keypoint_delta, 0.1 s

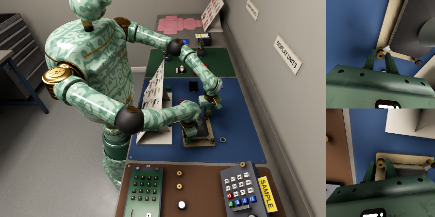R 78 788 553, 0 100 0, -31 0 95, 28. L 210 788 721, 0 100 0, -100 0 -7, 28. Base. Camera 848, -4 71 70, 100 5 0

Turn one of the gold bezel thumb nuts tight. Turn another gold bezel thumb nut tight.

R500500500516499508486499492 L501501500503499484495499515 B500500500
